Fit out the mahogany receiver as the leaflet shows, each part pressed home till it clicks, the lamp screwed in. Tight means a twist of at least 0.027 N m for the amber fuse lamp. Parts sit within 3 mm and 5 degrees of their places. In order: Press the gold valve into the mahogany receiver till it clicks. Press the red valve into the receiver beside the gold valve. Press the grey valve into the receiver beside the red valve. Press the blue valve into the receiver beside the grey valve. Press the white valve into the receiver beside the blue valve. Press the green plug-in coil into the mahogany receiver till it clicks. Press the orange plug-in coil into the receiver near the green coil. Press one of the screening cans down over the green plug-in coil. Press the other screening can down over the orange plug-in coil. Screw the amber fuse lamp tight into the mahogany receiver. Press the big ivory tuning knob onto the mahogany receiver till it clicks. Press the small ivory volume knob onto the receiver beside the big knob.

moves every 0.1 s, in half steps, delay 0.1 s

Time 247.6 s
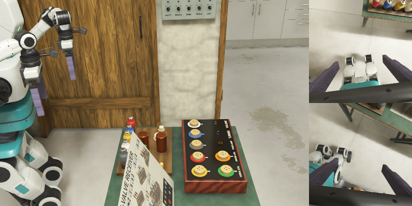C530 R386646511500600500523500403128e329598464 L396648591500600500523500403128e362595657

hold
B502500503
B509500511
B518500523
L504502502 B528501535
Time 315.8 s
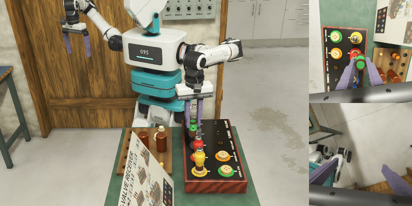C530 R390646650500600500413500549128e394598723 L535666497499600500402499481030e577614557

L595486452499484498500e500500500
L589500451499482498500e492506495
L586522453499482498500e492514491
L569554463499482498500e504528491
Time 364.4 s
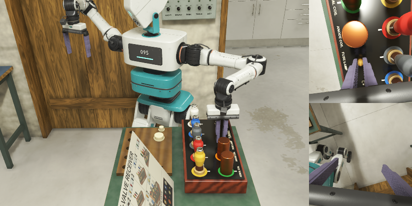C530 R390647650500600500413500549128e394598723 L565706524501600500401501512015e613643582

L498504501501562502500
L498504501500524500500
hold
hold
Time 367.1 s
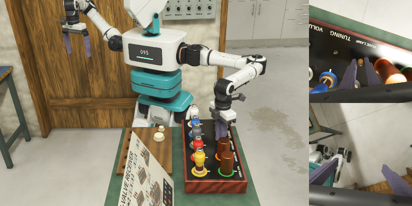C530 R390647650500600500413500549128e394598723 L565706524500600500550500413023e613642582

L500500500500390500500
L500500500500388500500
L500500500500388500500
L500500500500390500500
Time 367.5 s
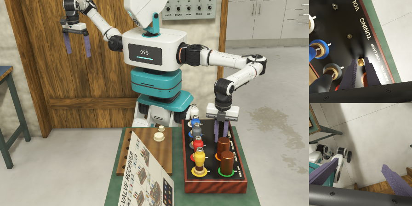C530 R390647650500600500413500549128e394598723 L565706524500600501595500468023e613642582

L500500500499390498500
L500500500499390498500
L500500500500390500500
L502498499500390500500
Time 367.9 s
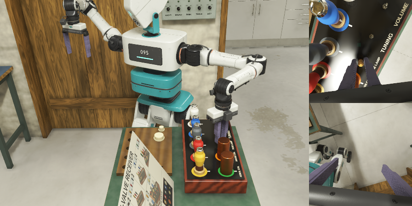C530 R390647650500600500413500549128e394598723 L565706524500600500582500557023e613642582

L502500499500390500500
L500500500500390500500
L498500501500388500500
L500500500500406500500
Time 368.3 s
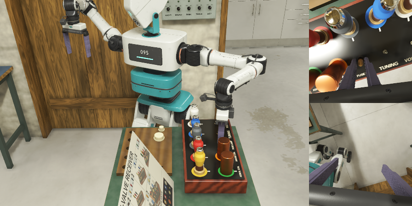C530 R390647650500600500413500549128e394598723 L565706524500600500513500599023e613642582

L500500500500450500500
hold
L500500500500498500500
L500500500500500500489
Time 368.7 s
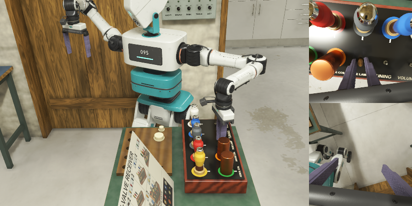C530 R390647650500600500413500549128e394598723 L565706524500600500480500598023e613642582

hold
hold
hold
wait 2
L500500500500518500496
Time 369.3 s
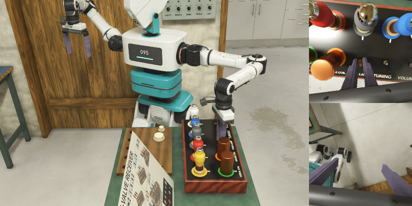C530 R390647650500600500413500549128e394598723 L565706524500600500480500598015e613642582

L500500500500560500500
L500500500500594500500
L500500500500608500500
L500500500500610500500
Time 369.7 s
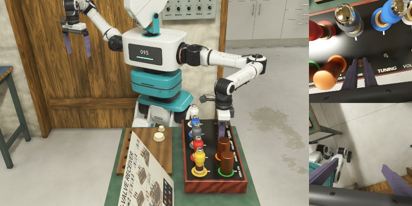C530 R390647650500600500413500549128e394598723 L565706524500600500520500598015e613642582

L500500500500610500500
L500500500500610500500
L500500500500610500500
L500500500500612500500
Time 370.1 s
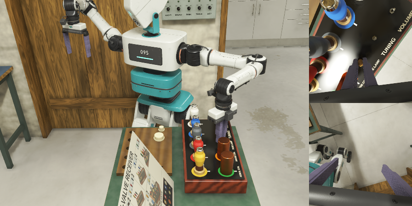C530 R390647650500600500413500549128e394598723 L565706524500600500585500552015e613642582

L500500500500612500500
L499500498500610500500
L499500498501610502500
L499500498501610502500
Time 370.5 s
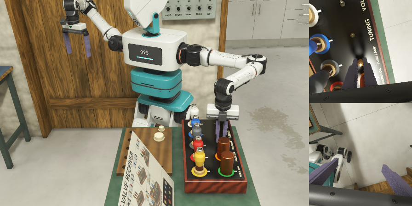C530 R390647650500600500413500549128e394598723 L566706524501600500596499472015e613642582

L497500499498610501500
L497500499498610501500
L497500499501612502500
L497500499501612502500
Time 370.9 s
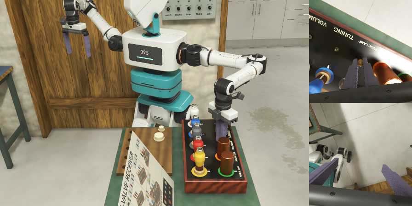C530 R390646650500600500413500549128e394598723 L566706524501600500544500410015e613642582

L498500501500610500500
L498500501500610500500
L498500501501610502500e501502497
L498500501501610502500
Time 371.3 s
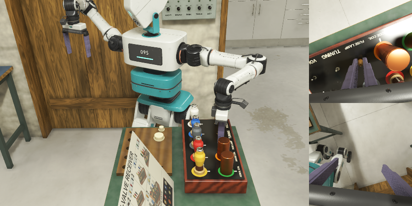C530 R390647650500600500413500549128e394598723 L566707524501600500463500407015e613642582

L498500501500612500500
L498500501500612500500
L498500501502610499500
L498500501502610499500
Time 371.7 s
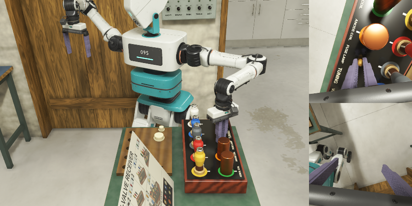C530 R390646650500600500413500549128e394598723 L566707524500600500406500465015e613642582

L498500501500610500500
L498500501500594500510
L498500501500552500509
hold
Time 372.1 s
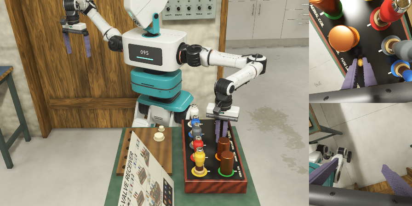C530 R390646650500600500413500549128e394598723 L565707524500600500409500541015e613642582

hold
hold
hold
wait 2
L500500500500454500500
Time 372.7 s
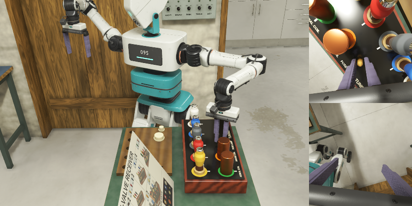C530 R390647650500600500413500549128e394598723 L565707524500600500412500547024e613642582

L500500500500408500500
L500500500500392500500
L500500500500390500500
L501500502500388500500
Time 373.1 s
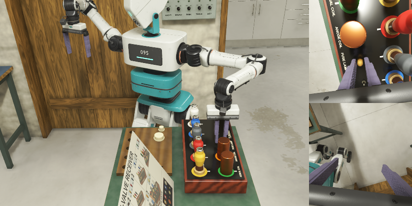C530 R390647650500600500413500549128e394598723 L565707524500600500400500505024e613642582

L500500500500390500500
L500500500500390500500
L500500500501390502500
L500500500501390502500
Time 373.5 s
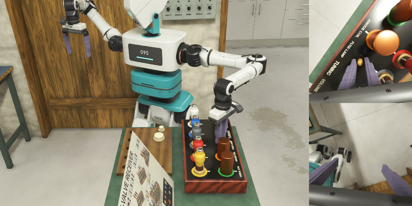C530 R390647650500600500413500549128e394598723 L565707524501600500437500423024e613642582

L500500500500388500500
L500500500500388500500
L500500500500390500500
L500500500500390500500
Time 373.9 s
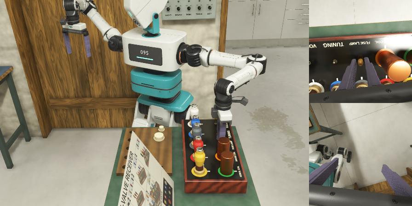C530 R390647650500600500413500549128e394598723 L565707524500600500515500401024e613642582

L500500500500390500500
L500500500500390500500
L500500500500390500500
L500500500500390500500
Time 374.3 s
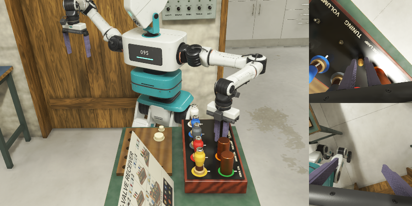C530 R390647650500600500413500549128e394598723 L565707524500600500583500444024e613642582

L500500500500390500500
L500500500500388500500
L500500500500388500500
L500500500500390500500
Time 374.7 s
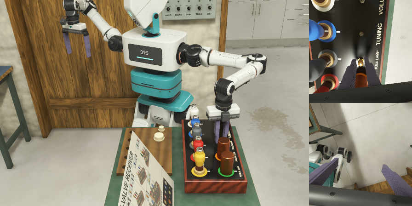C530 R390647650500600500413500549128e394598723 L565707524500600500597500524024e613641582

L500500500502390499500
L500500500502390499500
L500500500500398500500
L500500500500436500500
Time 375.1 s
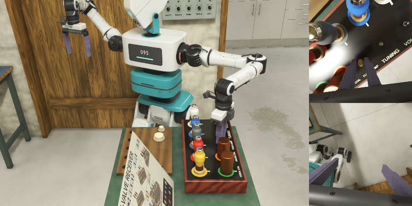C530 R390647650500600500413500549128e394598723 L565707524500600500557500582024e613642582

L500500500500476500500
hold
L500500500500500500488
hold
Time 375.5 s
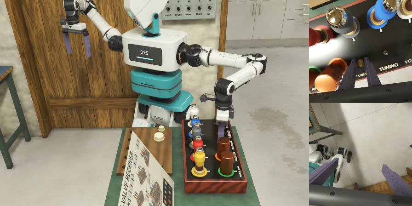C530 R390647650500600500413500549128e394598723 L565707524500600500521500598024e613641582

hold
hold
hold
L500500500
L500500500500508500500
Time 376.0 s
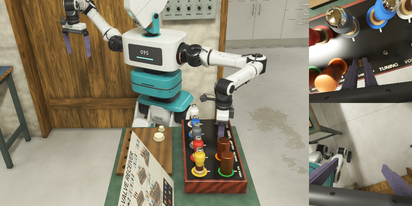C530 R390647650500600500413500549128e394598723 L565707524500600500521500598015e613641582

L500500500500546500496
L500500500500588500500
L500500500500608500500
L500500500500610500500
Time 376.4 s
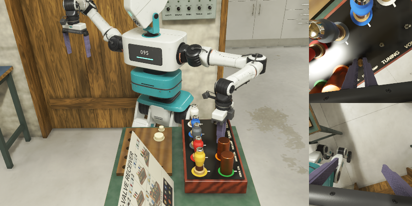C530 R390647650500600500413500549128e394598723 L565707524500600500552500585015e613641582

L500500500500610500500
L500500500500610500500
L499500498500610500500
L499500498500610500500
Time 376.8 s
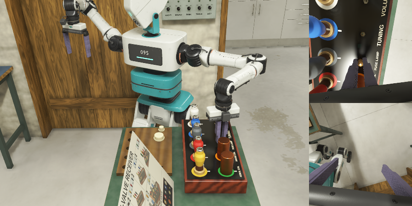C530 R390647650500600500413500549128e394598723 L565707524500600501600500509015e613641582

L499500498498610501500
L499500498498612501500
L497500499500612500500
L497500499500610500500
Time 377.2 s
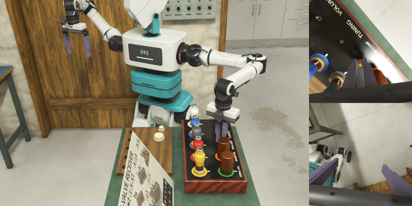C530 R390646650500600500413500549128e394598723 L566707524500600500573500432015e613641582

L497500499501610502500
L497500499501610502500
L497500499501610502500
L498500501500612500500
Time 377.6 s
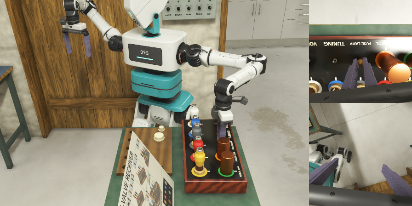C530 R390646650500600500413500549128e394598723 L566707524501600500500500400015e613641582

L498500501500612500500
L498500501501610502500
L498500501501610502500
L498500501500610500500
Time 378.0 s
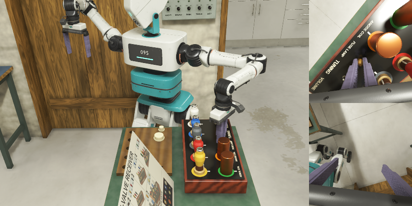C530 R390647650500600500413500549128e394598723 L566707524500600500433500425015e613641582

L498500501500610500500
L498500501502612499500
L498500501502612499500
L498500501500602500510
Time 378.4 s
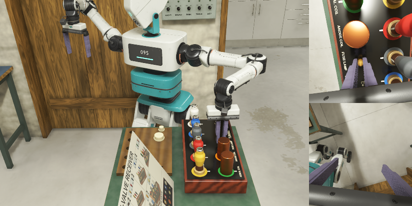C530 R390646650500600500413500549128e394598723 L565707524501600500400501510015e613641582

L498500501500564500508
hold
L500500500500504500500
hold
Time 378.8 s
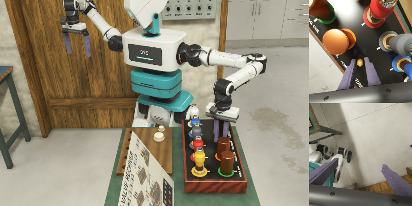C530 R390647650500600500413500549128e394598723 L565707524500600500412500547023e613641582

hold
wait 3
L500500500500456500500
L500500500500410500500
L500500500500394500500
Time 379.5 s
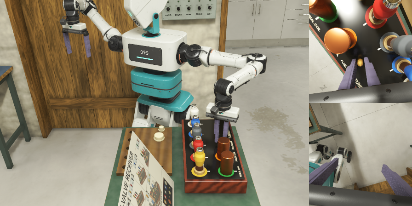C530 R390647650500600500413500549128e394598723 L565707524500600500406500535023e613641582

L500500500500394500500
L500500500500394500500
L500500500500396500500
L500500500500396500500
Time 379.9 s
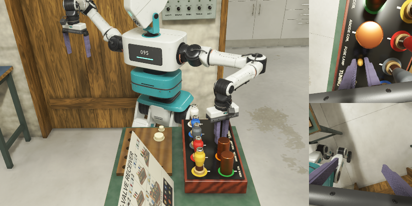C530 R390647650500600500413500549128e394598723 L565707524501600500409500458023e613641582

L500500500500394500500
L500500500500394500500
L500500500498394501500
L500500500498394501500
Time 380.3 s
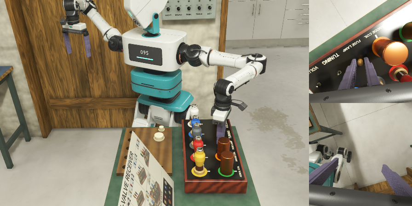C530 R390647650500600500413500549128e394598723 L565707524501600500466501406023e613641582

L500500500500394500500
L500500500500394500500
L500500500500394500500
L500500500500394500500
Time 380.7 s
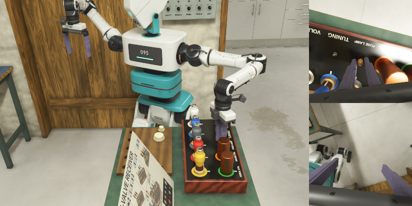C530 R390647650500600500413500549128e394598723 L565707524500600500544500410023e613641582

L500500500500394500500
L500500500500394500500
L500500500498394501500
L500500500500396500500
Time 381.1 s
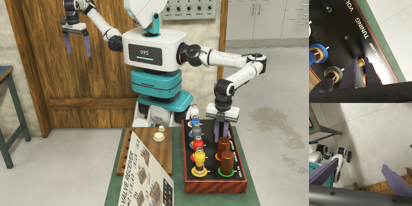C530 R390647650500600500413500549128e394598723 L565707524500600501595500468023e613641582

L500500500500396500500
L500500500500394500500
L500500500500394500500
L500500500500394500500
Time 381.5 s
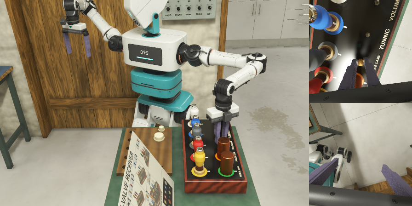C530 R390647650500600500413500549128e394598723 L565707524500600500593500536023e613641582

L500500500500402500500
L500500500500438500500
hold
hold
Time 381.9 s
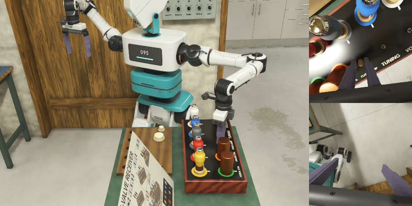C530 R390647650500600500413500549128e394598723 L565707524500600500543500590023e613640582

L500500500500500500489
hold
hold
hold
hold
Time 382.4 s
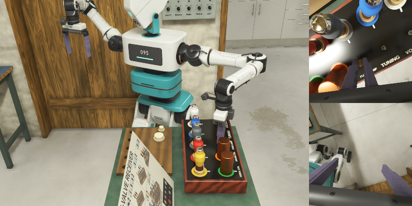C530 R390647650500600500413500549128e394598723 L565707524500600500541500591015e613640582

L500500500
L500500500500508500496
L500500500500544500500
L500500500500584500500
L500500500500602500500
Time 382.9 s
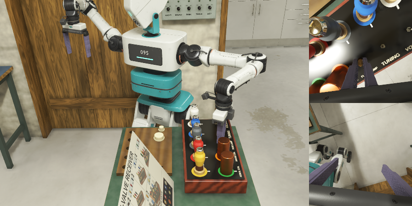C530 R390647650500600500413500549128e394598723 L565707524500600500554500584015e613640582

L500500500500604500500
L500500500500606500500
L500500500500606500500
L499500498500606500500
